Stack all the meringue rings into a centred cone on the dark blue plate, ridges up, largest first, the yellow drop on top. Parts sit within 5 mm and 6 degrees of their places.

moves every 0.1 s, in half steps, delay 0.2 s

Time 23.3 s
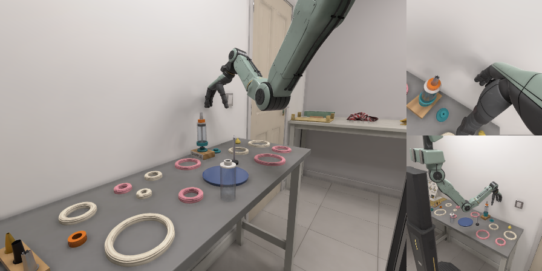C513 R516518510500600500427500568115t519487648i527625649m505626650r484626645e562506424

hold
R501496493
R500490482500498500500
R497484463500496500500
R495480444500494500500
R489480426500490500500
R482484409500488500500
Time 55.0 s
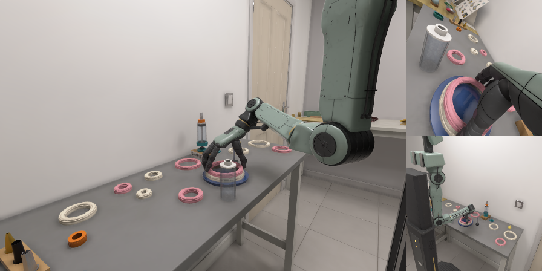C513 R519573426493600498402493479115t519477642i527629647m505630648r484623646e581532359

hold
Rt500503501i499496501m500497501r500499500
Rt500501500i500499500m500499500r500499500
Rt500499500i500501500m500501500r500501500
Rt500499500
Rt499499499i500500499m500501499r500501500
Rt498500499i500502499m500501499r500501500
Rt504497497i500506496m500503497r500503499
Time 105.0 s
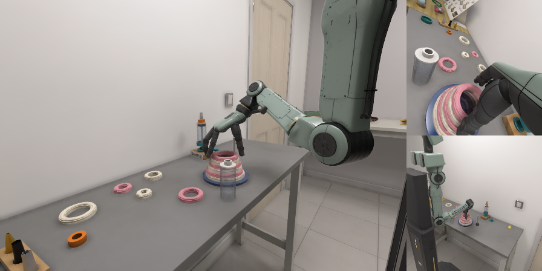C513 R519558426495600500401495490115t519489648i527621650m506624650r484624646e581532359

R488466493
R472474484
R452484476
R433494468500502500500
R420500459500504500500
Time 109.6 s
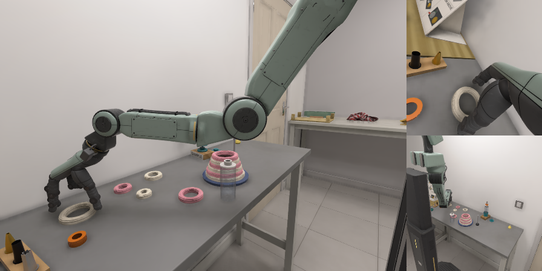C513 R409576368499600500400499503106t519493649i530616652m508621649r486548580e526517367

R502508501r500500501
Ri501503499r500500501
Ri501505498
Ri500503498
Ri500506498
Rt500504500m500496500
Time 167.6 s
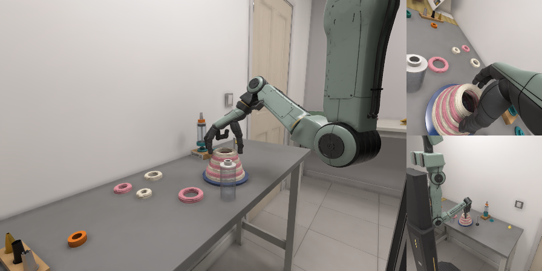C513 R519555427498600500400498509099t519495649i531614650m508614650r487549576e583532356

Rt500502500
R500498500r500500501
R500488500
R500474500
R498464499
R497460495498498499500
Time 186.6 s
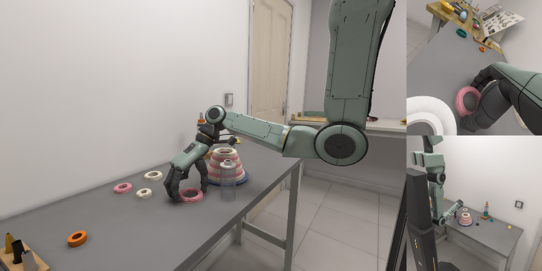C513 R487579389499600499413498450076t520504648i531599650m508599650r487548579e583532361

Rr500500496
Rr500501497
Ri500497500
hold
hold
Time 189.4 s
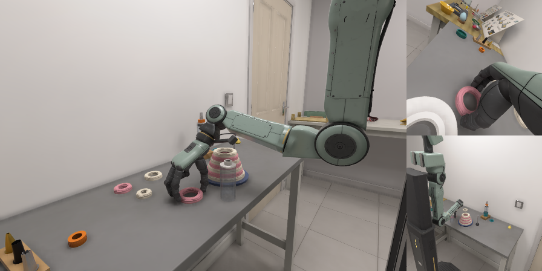C513 R487578389498600499413498450073t520507649i531599650m508598650r487550572e583532361

hold
R500496500
R500494500
hold
hold
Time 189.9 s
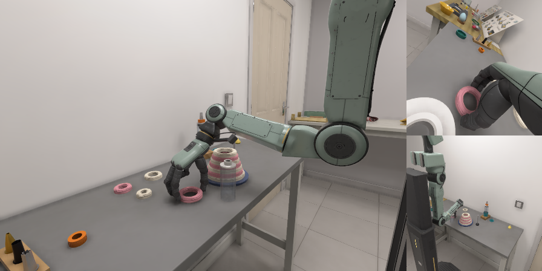C513 R487578389498600499413498450073t520507649i531599650m508598650r487550572e583532361

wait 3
R500498500
hold
R500496500
R500496500
R500496500
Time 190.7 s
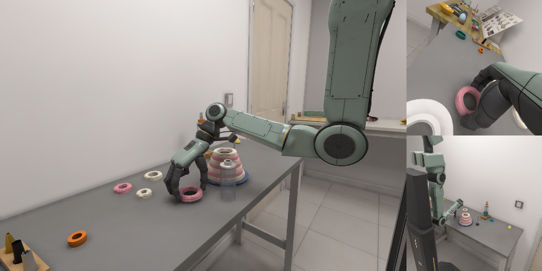C513 R487577389498600499413498450073t520507649i531599650m508598650r487550572e583532361

R500496500
R500492500
R500490500
R500488500
R500484500500502500500
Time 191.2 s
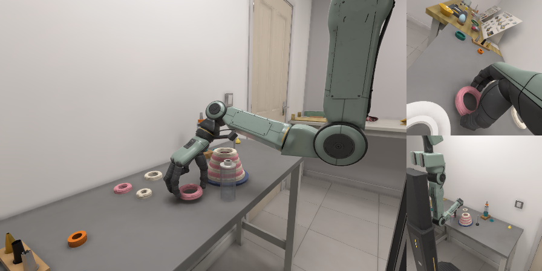C513 R487575389498600499413498450073t520507649i531599650m508598650r487550572e582532361

R503476503
R506470505500502500500
R511460515500508500500
R519452527500512500500
R532442540500518500500
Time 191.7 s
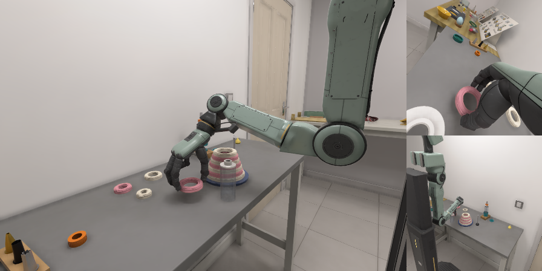C513 R488568390498600499412498452073t520507649i531599650m508598650r487550572e582532362

R540434552498526499500
R548432558498530499500
R550434562501530498500
R556446567501532498500
R560460571500534497500
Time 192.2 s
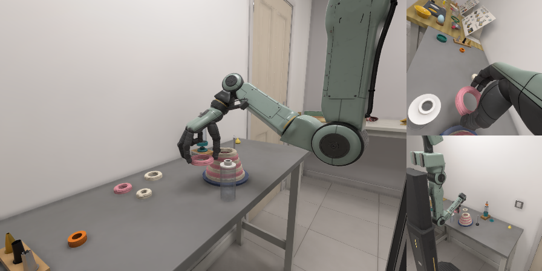C513 R499551403497600499404497473073t520507649i531599650m508598650r487550572e582532361

R562476572500532497500
R560490571501528498500
R551504558501524498500
R538512542501518498500
R521520525503510497500
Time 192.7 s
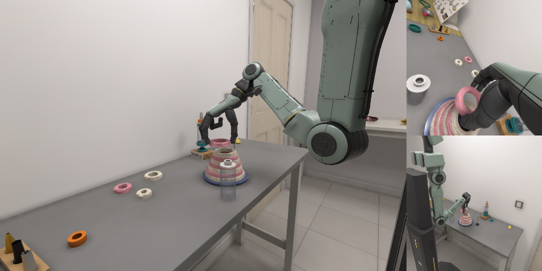C513 R515543422497600499400497502073t520507649i531599650m508598650r487550572e581532361

R508524512501504496500
R503516503501502498500
hold
R500500500
hold
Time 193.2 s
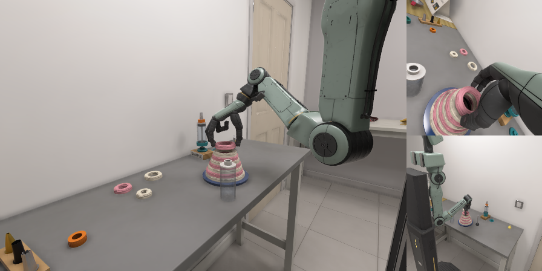C513 R519548427498600500400498509073t520507649i531599650m508598650r487550572e581532359

hold
R499508502
R497514500
R497516500
R499514502
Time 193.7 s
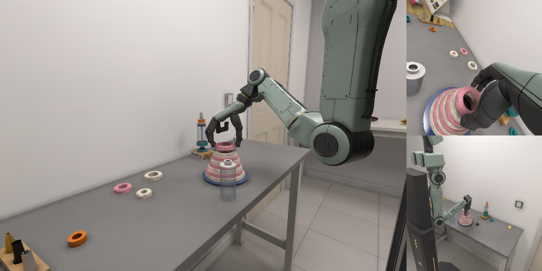C513 R519548427498600501400498509073t520507649i531599650m508598650r487550572e581532359

R500510500
R500506500
hold
hold
Rt500503500i500499500m500498500
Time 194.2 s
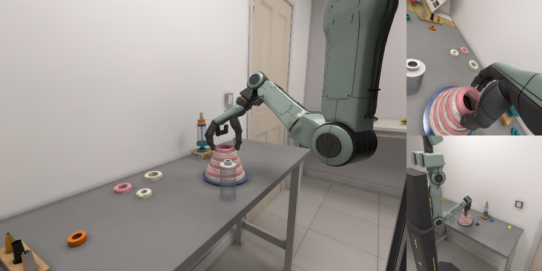C513 R519551427497600501400497509073t520507649i531599650m508598650r487550572e582532358

Rt500499500i500500501m500499500
Ri500501500m500501500
hold
Rt500499500i500501499m500502500
Ri500502500m500502500
Rt500495500i500506500m500506500
Rt500492500i500511500m500512500r500499504
Ri500510500m500511500r500498505
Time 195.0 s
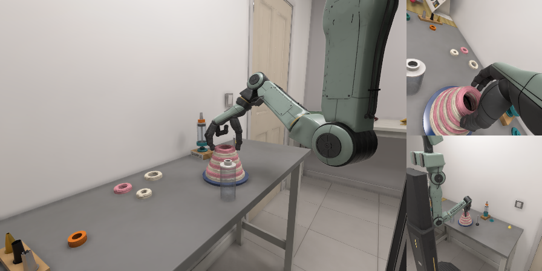C513 R519552427498600501400498509078t519504649i531602650m508601650r487550572e582532358

Rt500497500r500499505
Rt500501500r500499504
Rt500502500
R500494500t500502500
R500482500
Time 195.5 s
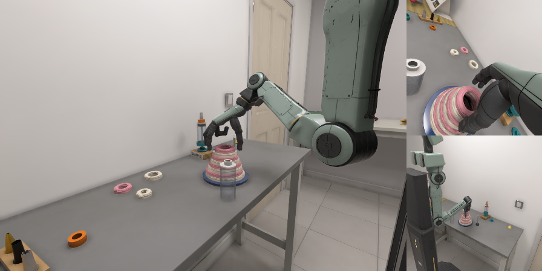C513 R519552427498600501400498509096t519497649i531613650m508613650r487549578e582532358

R500468500
R497460500
R486462501498498499500
R467472502498496499500
R448484503500494500500
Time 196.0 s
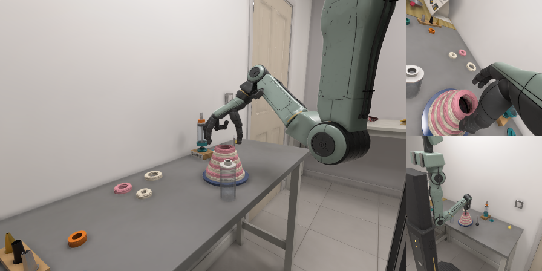C513 R518544427498600501400498509094t519499649i531613650m508613650r487548579e581532361

R427494504500492500500
R411504504499490502500
R402512505499488502500
R401522503500488503500
R404532503500488503500
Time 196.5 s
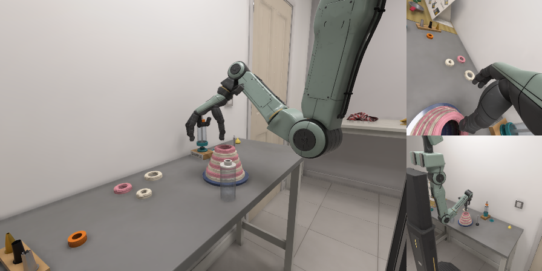C513 R500542428499600500400499501094t519499649i531613650m508613650r487548580e574532372

R408542501500490503500
R411546501500490503500
R412550499500490503500
R411552501500490503500
R413552501503490503500
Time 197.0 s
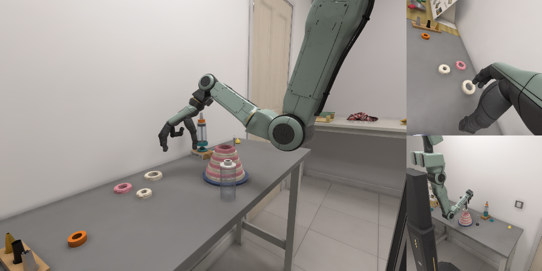C513 R473553428499600499400499490094t519499649i531613650m508613650r487548580e562529381

R415552502503492503500
R425550500500492503500
R440548500500494503500
R460544501500496503500
R482536500
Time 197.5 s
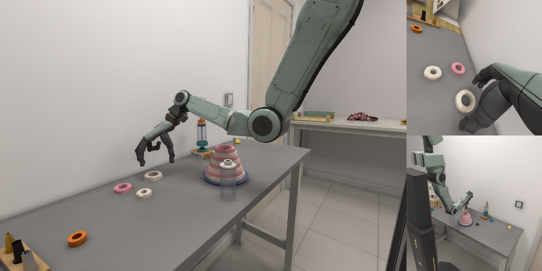C513 R452565428499600499402499482094t519499649i531613650m508613650r487548580e548524387

R495522503
hold
hold
hold
R500514500t500502500m500498500
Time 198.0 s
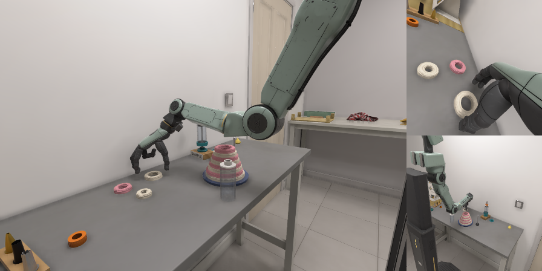C513 R446573428498600499402498480094t519499649i531613650m508613650r487548580e545523389

R500524500t500505500i500497499m500495500
R501526498t500505500m500495500
R501522498t500505500i500496500m500495500
R500516500t500504500i500495500m500496500
R499510502t500504500i500496500m500498500
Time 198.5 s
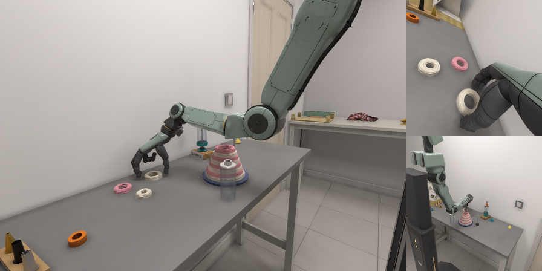C513 R446578428498600499402498480086t520504649i531610650m508608650r487548580e545523389

Rt500509501i500495501m500497500r500501497
Rt500513500i500494500m500495499r500500496
Rt499503500i500499500m501500500r500500501
Ri500502500
Rt499502500i500498500m500498501
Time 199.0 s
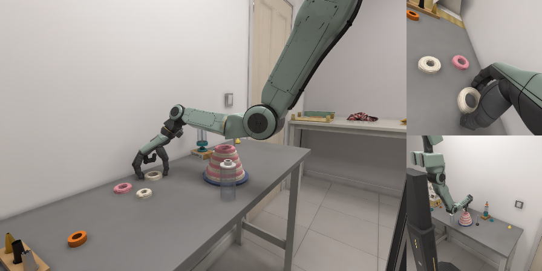C513 R446579428499600499402499480074t520509649i531601650m508602649r487548576e545523389

Rt499506500m500495500
Rt499506500i500496500
Ri500495500m500495500
Rt499506500i500495500m500495500
Ri500495500m500495500
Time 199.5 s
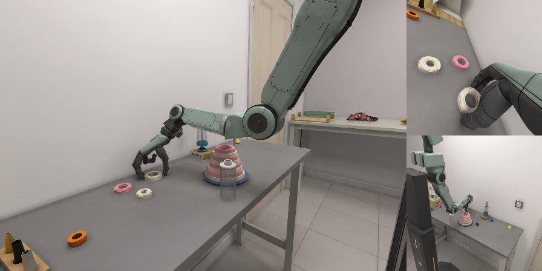C513 R446579428499600499402499480072t520509648i531599650m509599650r487548580e545523389

Rt499506500i500495500m500495500
Rt500502500i500495500m500495500
Rt500503500i500499500m500499500
Rt500508500i500499499m500499499r500500499
R501506498t500510500r500500496
Ri499497499m500498499
Ri499497500r500500496
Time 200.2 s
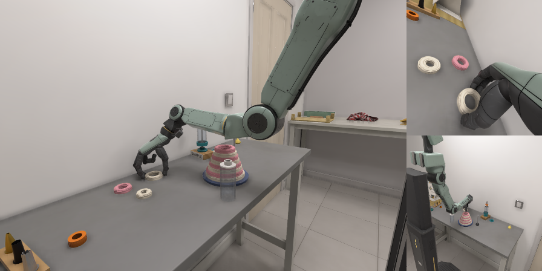C513 R446579428499600499402498480065t520509648i531593650m508593650r487548579e545523389

Rm500497500r500501497
Rr500501497
Ri500498500
Rt500510500
hold
hold
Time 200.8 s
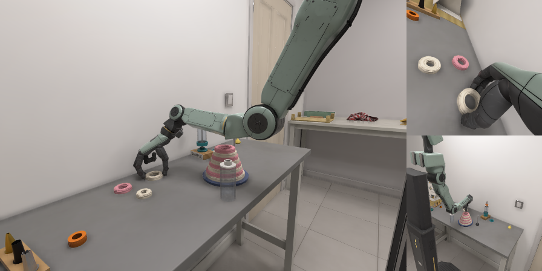C513 R446579428498600499402498480063t520510648i531592650m508593650r487549573e545523389

hold
R500504500
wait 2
R498502499
hold
R500500500
hold
R500498500
hold
R500498500t500507500i500496500m499496499
R500496500
R500496500
R500496500t501507500i500496500m500496500
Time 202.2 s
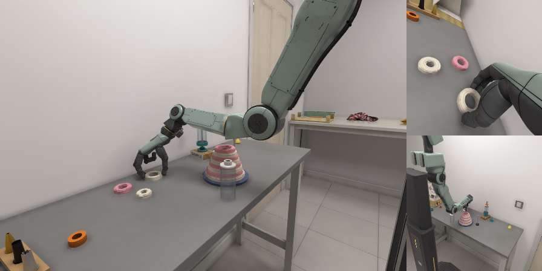C513 R446579428498600499402498480061t519513649i531593650m508593650r487549573e545523389

hold
Rt500507500i499496500m501496500
hold
hold
Rt500506499m500497499
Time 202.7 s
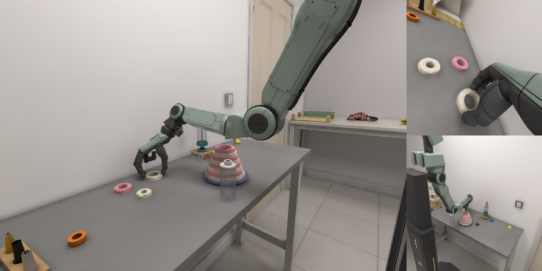C513 R446578428498600499402498480058t520514649i531591650m508591650r487549573e545523389

Rt500502500i500499500m500499500
Rt500499500i500501500m500501500
hold
Rt500499500i500501500m500502500
Ri500502500
Rt500497500i500504500m500503500
Rt500494500i500508500m500508500r500500502
Rt500492500i500512500m500512500r500499504
Rt500495500m500509500r500499505
Rt500499500i500504500r500499504
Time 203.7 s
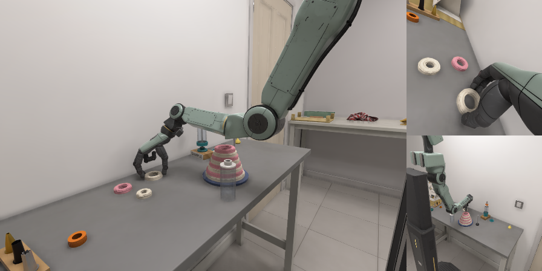C513 R446578428498600499402498480067t519510649i531596651m508596650r487549573e545523389

Rt500501500r500500503
Rt500502500
hold
hold
R500504500
R501510498
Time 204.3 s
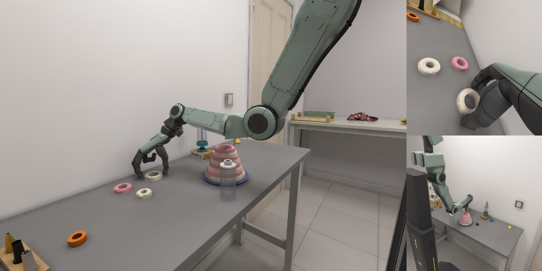C513 R446578428498600499402498480079t519507649i531605651m508605650r487548579e545523389

R503510500
R502508501
hold
Rt500501500
hold
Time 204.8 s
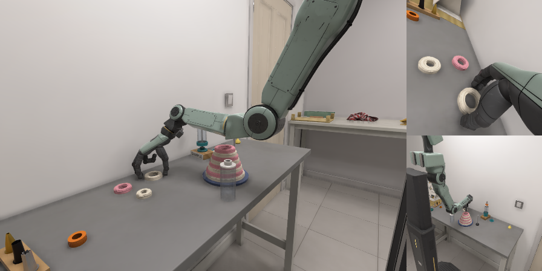C513 R446579428498600499402498480078t520507649i531605651m508605650r487548579e545523389

hold
Rt500503500i500499500m500496500
Rt500505500i500498500m500495500
Rm500495500
Ri500498500m500495500
Rt500505500i500497499m500495499
Rm500494499
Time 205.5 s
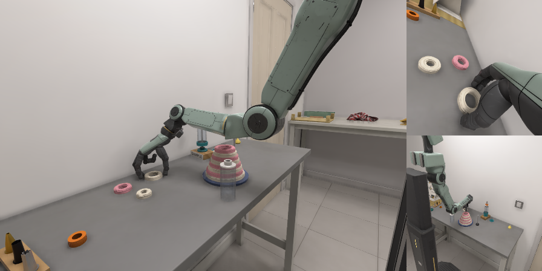C513 R446579428499600499402499480075t520508649i531603651m508600650r487548579e545523389

Rt500505500i500496500m500495500
Rt500506500i500495500m500495500
Ri500495500m500495500
Rt500501500i500495500m500501500
Ri500495500
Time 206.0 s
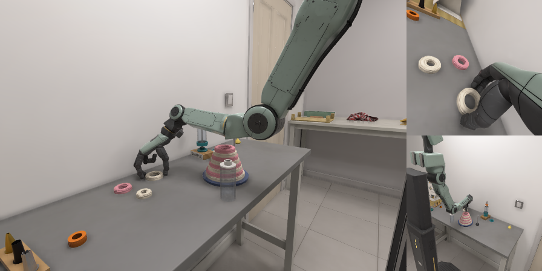C513 R446579429499600499402499480068t520508649i531598650m508593650r487548579e545523389

Ri500495500
Rt500503500i499500500m500499500
Rt500508501i500499500m500497500r500500499
Rt500510500m500496499r500500497
Ri500497500r500500496
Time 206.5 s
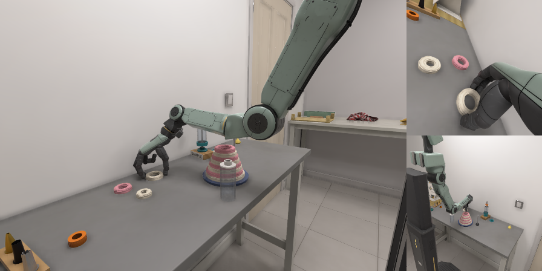C513 R446579428499600499402498480067t520507648i531592650m508594650r487548579e545523389

hold
Rt500509500m500497500r500500497
Ri500497500r500501497
hold
Rt500510500i500496499
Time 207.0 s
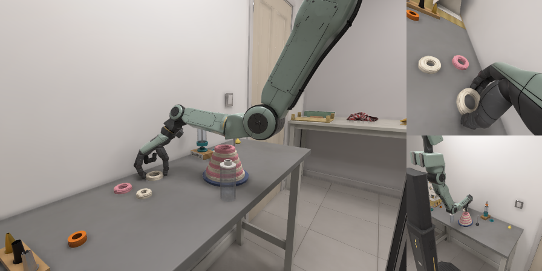C513 R446579428499600499402499480064t520509649i531592650m508591650r487549574e545523389

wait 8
R501506498
R501504498
hold
R498502499
hold
R500500500t502509500i499497500m500497499
R500500500
hold
R500498500
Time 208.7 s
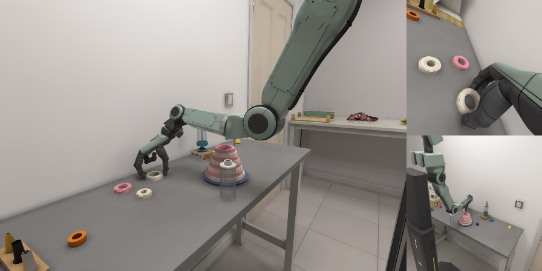C513 R446579428498600499402498480062t519510649i531591650m508591650r487550573e545523389

hold
R500498500
hold
hold
hold
R500498500
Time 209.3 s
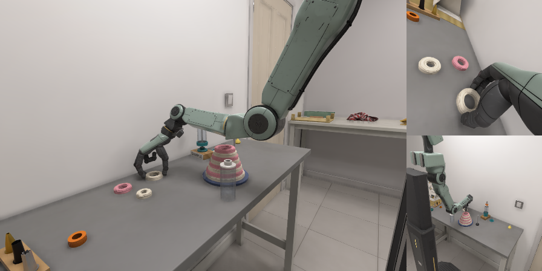C513 R446579428498600499402498480061t521511649i531592650m508591650r487550573e545523389

hold
R500498500
R500496500
R500496500t499506500
R500496500t499507500i500495500m500496500
hold
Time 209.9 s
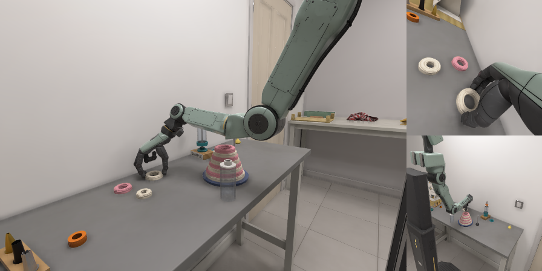C513 R446578428498600499402498480060t521512649i531592650m508591650r487550573e545523389

hold
Rt500508499i499495499m500495499
hold
Rt500506499i500497499m500496499
R500498500t500502500i500499500m500499500
R500492500t500499500i500501500m500501500
R500486500i500502500
R500484500t500498500i500503500m500503500
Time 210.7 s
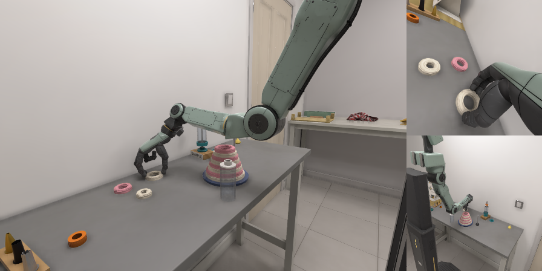C513 R446577428498600499402498480056t519514648i531588650m508589650r487550573e545523389

R500484500t500496500i500509500m500509500r500499503
R500486500t500493500i500512500m500511500r500499505
Rt500491500i500513500m500512500r500499505
Rt500492500i500509500m500509500r500500504
Rt500496500
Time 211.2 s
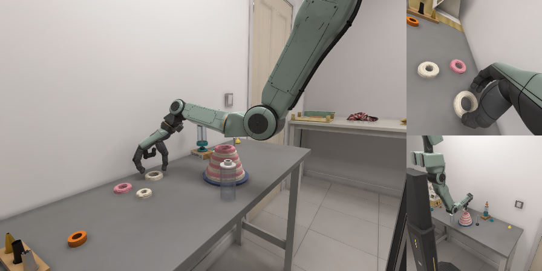C513 R446573428498600499402498480068t519510649i531597650m508597650r487549576e545523389

Rt500499500
Rt500501500i500501500
Rt500499501i498503501m499494498
Rt500494501i495509501m498474489
Rt501488500i493513500m498456468
Rt501487498i493513498m500457453
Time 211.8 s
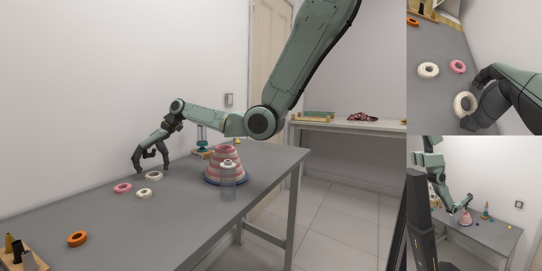C513 R446573428498600499402498480084t519503649i531607650m508606650r487549579e545523389

Rt501491498i494509497m504475455
Rt500495499
Ri498502499
Rm500500497
hold
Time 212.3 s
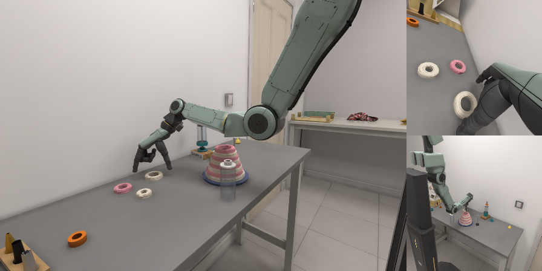C513 R446573428498600499402498480082t520487648i520625648m508553593r487549579e545523389

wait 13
R501490498t500505501i500493502
R503482500t500509501i500489502
R504486501501500498500t500511501i500487501
R504498501503500497500t500511500i500489500
R503512500t500510500i500495500
